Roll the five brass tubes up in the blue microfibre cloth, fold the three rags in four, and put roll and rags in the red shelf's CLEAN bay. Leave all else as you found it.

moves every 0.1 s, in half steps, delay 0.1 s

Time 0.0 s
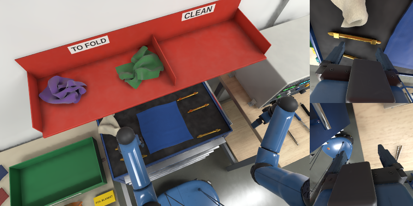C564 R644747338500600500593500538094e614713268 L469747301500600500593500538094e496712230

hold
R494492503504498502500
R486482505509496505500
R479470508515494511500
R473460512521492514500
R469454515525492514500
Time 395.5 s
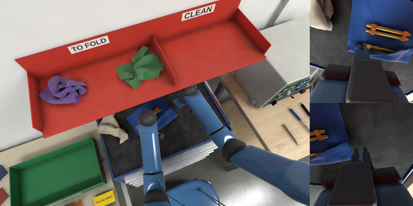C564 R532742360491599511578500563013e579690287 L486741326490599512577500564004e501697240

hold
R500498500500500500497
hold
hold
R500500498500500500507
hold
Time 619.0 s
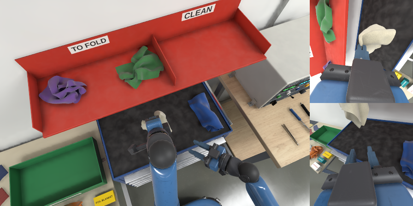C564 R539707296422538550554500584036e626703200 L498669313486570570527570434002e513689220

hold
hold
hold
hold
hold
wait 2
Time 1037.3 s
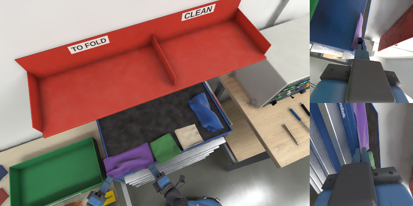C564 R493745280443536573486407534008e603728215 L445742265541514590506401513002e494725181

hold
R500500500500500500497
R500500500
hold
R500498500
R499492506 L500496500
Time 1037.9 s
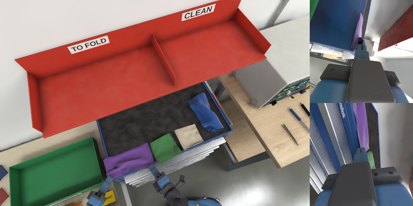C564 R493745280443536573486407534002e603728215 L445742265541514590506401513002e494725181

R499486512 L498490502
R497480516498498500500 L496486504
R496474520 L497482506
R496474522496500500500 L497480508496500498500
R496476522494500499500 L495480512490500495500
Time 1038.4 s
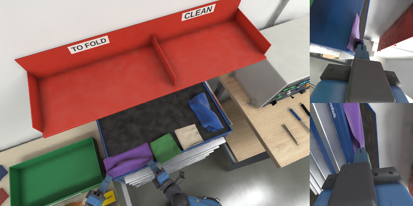C564 R492740284442537573486408535002e602727217 L445738266541515590506401513002e494725181

R494476525492500497500 L493478517483502493500
R494478525490500495500 L493478517481502494500
R494478525490500495500 L492478519481500492500
R494478525490500497500 L494480519483498491500
R492480527492500497500 L494480521488500495500
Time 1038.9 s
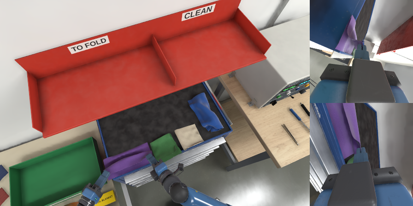C564 R490734291443545569482412543002e596726220 L443733271543526587499404529002e490723185

R493482529494500497500 L492480521490500497500
R491482529 L490482525
R491484529 L488484527
R489484531 L488484527
R489484531 L488486527
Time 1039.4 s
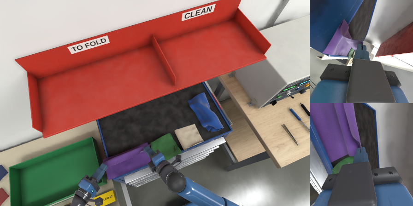C564 R487729299444549567481414546002e590723225 L440728278543530585497406535002e485720189

R489488531 L488488527
R489492531 L489490529
R489494531 L489494531
R489496531 L489496529
R490498527 L490496525
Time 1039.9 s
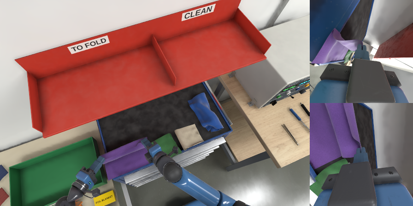C564 R484726308444548567481414546002e584720230 L437725286543530585497406535002e480716194

R492496519 L493498517
R497498508 L497500508
L498500502
hold
hold
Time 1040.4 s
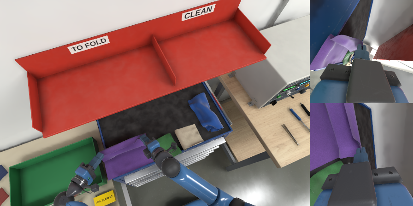C564 R483726311444548567481414546002e582718233 L435725290543530585497406535002e477714197

hold
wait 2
R498498504 L498496502
R497496508 L497494508
R495492510 L495492514
R495492514 L493492517
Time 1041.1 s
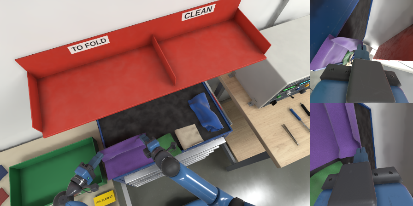C564 R482726312444548567481413546002e582718233 L435725290543530585497406535002e477714198

R495492516 L493492517
R495492514 L493490517
R495492510 L495490514
R497494508 L497494508
L498498504
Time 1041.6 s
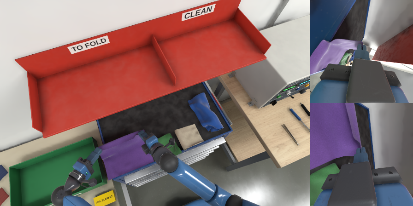C564 R481724316444548567481413546002e579716236 L433722295543530585497406535002e474711201

hold
hold
hold
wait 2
R498506504 L498506504
R497514510 L495512510
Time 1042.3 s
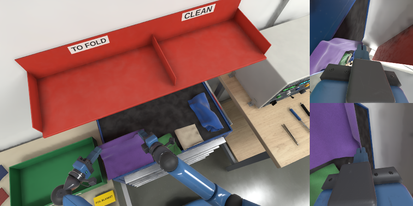C564 R480724317444548567481413546002e579716236 L433722296543530585497406535002e474710201

R493522515500502500500 L491520517
R492526519 L492526519
R493526517 L491526517
R497524510 L495522510500500500500
R504516496502500500500 L503516494
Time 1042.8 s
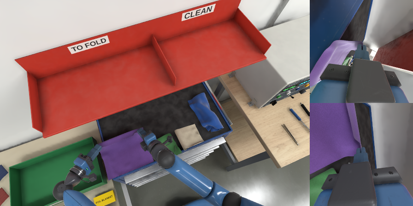C564 R478730321445548568481413547002e577714238 L430729300543530585497406534002e471707204

R510508479 L508508479
R515504467 L513504469
R515502465 L515504465
R515504467 L515504465
R513506467 L513506467
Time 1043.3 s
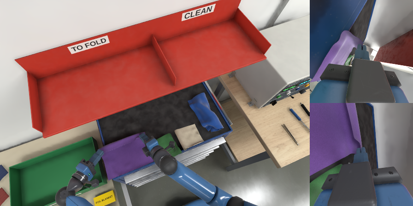C564 R481732314445548568481413546002e581717234 L433731293543530585497406534002e474711200

R513508467 L513508469
R513508467 L513508469
R513508469 L513506467
R513510467 L515508467
R513510467 L515512467
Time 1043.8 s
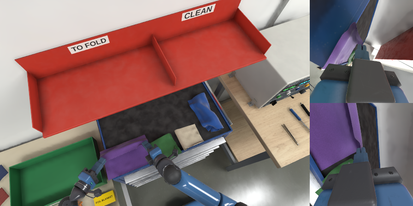C564 R485735305445548568481413546002e587721229 L437733284543530585497406534002e480716194

R513514469 L513512469
R513514471 L511512469
R513514469 L511514469
R511516469 L513516471
R511516471 L513518471
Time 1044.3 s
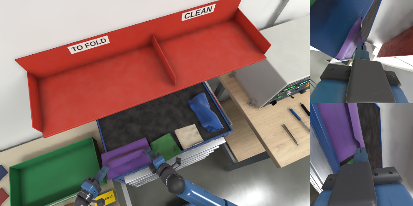C564 R489739296445548568481413546002e592724224 L441737275543530585497406534002e485720189

R513516471 L511518471
R511516471 L511516471
R510514475 L510512475
R507508483 L508510481
R505506491
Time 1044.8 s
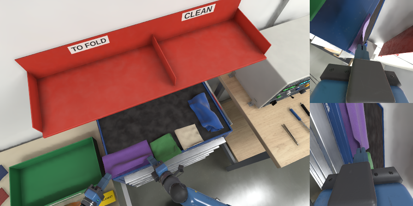C564 R492743289445548568481413546002e598726220 L444741268543530585497406534002e490723184

R502502498 L502500498
hold
L500500500
R500500500500500500514 L500500500500500498515
R500500500500500500511 L500500500500500500511
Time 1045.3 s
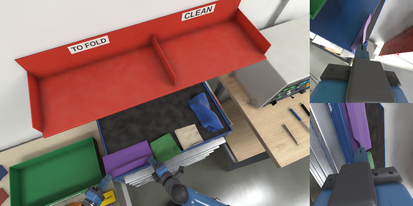C564 R492743288445548568481413546002e598726219 L444742267544530585497406534002e491724183

hold
hold
hold
hold
hold
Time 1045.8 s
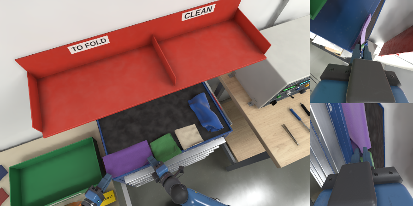C564 R492743288445548568481413546013e598726219 L444742267543530585497406534013e491724184

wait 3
R505494493 L495496492
R511490487 L492494483
R514486481 L490490477
R518480476 L488488473
R520478476 L486488473
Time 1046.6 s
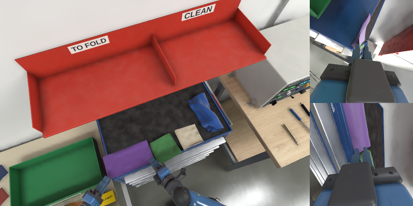C564 R495741285445548568481413546013e600727218 L442740264543530585497406534013e490724183

R516476480 L490490477
R513478485 L492490483
R509484489 L493492489
R505492493
hold
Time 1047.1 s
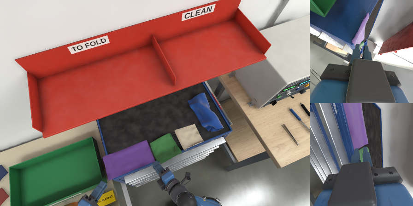C564 R498736280445548568481413546013e604728216 L439738258543530585497406534013e489723181

hold
hold
R515494507498500500500 L494502505504500502540
R533488513 L489504509510500503540
R552484517496500498500 L483506514514500505540
R562482523496500498500 L482510518517500507540
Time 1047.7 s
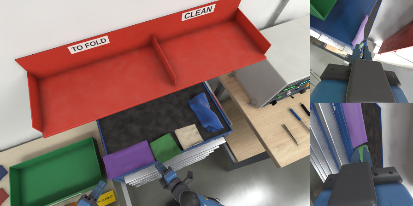C564 R502734282445549568481414547013e607728216 L438738260543527586498405531015e488723182

R566482524496500498500 L480512520519500508527
R566482524496500498500 L480512520519500508500
R567482526494500499500 L482512520515500507500
R567484528494502501500 L486512519510500505500
R565484530492504501500 L492516521
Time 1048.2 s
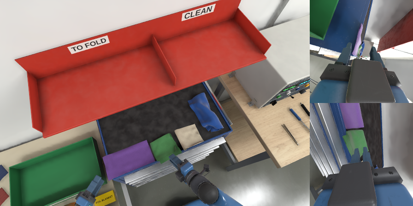C564 R520729288445553565480416551013e616729213 L433742265542515589505401515056e482720184

R565486532490504501500 L494518523
R565486532492504503500 L496518522
R565488532492506503500 L496516522
R565488532492506503500 L502514522
R565488532492506503500 L506510520
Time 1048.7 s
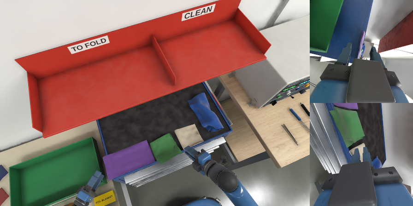C564 R538726297446557562483420558013e620729210 L431747271542514590506401512056e477716188

R567490532492506501500 L514506517
R565490532492506501500 L519500514
R565490534492506503500 L521500514
R565490532494506503500 L519498514
R553492527494506501500 L517498511
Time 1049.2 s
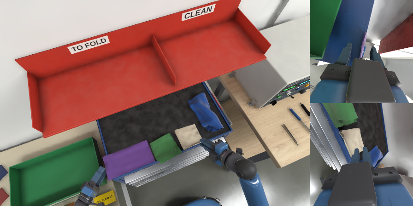C564 R557723306448560560488425565013e619729211 L435748276542514590506401513056e479717190

R538496519 L513500507
R521498510498502500500 L506500503
hold
hold
hold
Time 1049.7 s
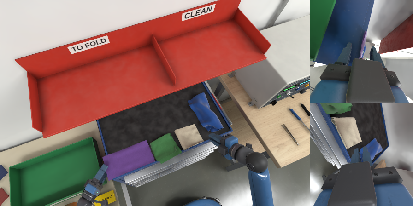C564 R566722311449562560491427568013e619729213 L438748278542514590506401513056e481718190

L500494500
L500488500500498500500
L500482500
L500478500
L500476500
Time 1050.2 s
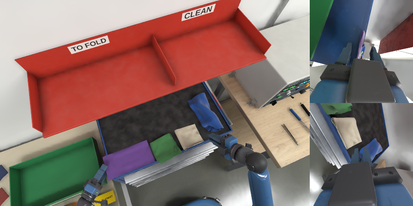C564 R566722311449562560491427568013e619729213 L437746278541514590506401513056e482719189

L500476500
L500478500
L500480500
L500484500
L500488500
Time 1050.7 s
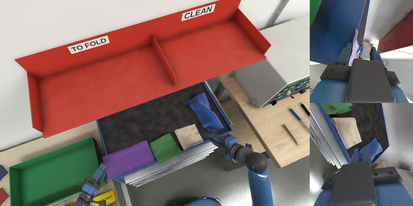C564 R566722311449562560491427568013e619729213 L437740278541514590506401513056e483720189

L502494500
hold
hold
L500498500
L500500500500500500493
L500504500
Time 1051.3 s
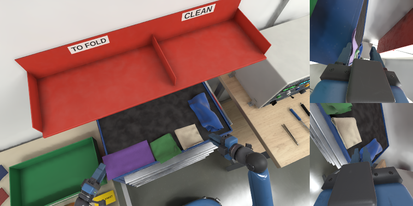C564 R566722311449562560491427568013e619729213 L437738278541514590506401513056e484720189

L502510500
L502512500
L502512500
L502512502500500500493
L502512502
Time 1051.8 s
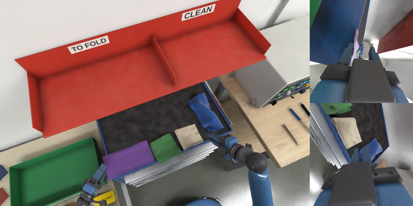C564 R566722311449562560491427568013e619729213 L438741278541514590505401513043e484720189

L500510500500500500493
L500510500
L500506500500500500493
hold
L502500500500500500493
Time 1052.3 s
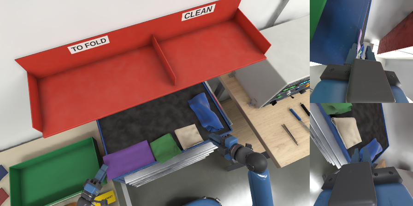C564 R566722311449562560491427568013e619729213 L438743278541514590505401513028e483719189

hold
L500500500500500500493
hold
L500498500500500500494
hold
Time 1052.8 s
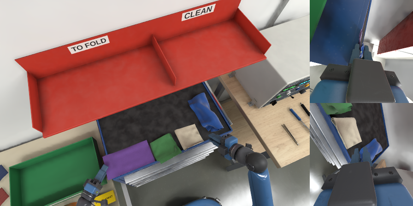C564 R566722311449562560491427568013e619729213 L438744278541514590505401513008e483719189

L500500500500500500497
hold
hold
hold
L504492500497500508497
L506486501493500517500
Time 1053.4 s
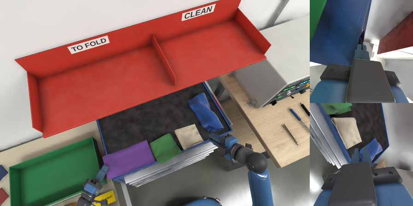C564 R566722311449562560491427568013e619729213 L438743278541514590506401513002e483719189

L510478503492500521500
L512474503490500525500
L510472503489500529500
L510474505489500529500
L510474505489500529500
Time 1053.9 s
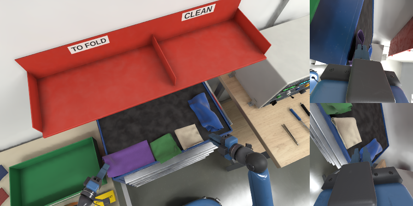C564 R566722311449562560491427568013e619729213 L441737279535532588529407522002e489722188

L510474503489500529500
L514476505489500529500
L519478508489500529500
L521480510489500529500
L523482510489500529500
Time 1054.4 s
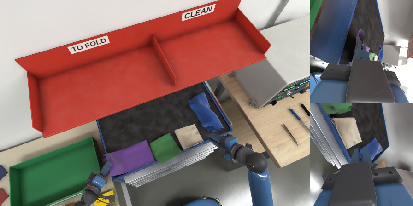C564 R566722311449562560491427568013e619729213 L445730281523551583554422532002e493723188

L525484510489502529500
L525484510489502529500
L525482508489500529500
L525482508487500529500
L525484510487500529500
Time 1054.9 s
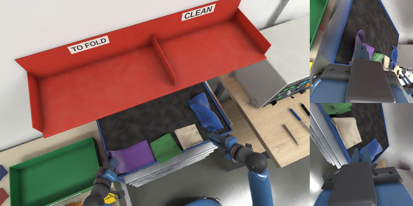C564 R566722311449562560491427568013e619729213 L451726284507564576573445540002e498725190

L525486512489500529500
L527492512488500527500
L529496511488500527500
L529498511489500529500
L529498511489500529500
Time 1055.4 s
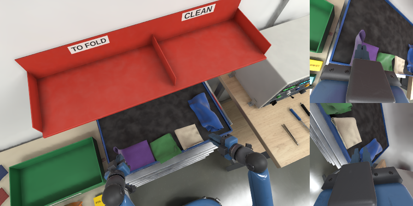C564 R566722311449562560491427568013e619729213 L459723287488572568585472545002e503725192

L531496511489500529500
L531498511489500529500
L531500511489500529500
L531504513489500529500
L531510513489500529500
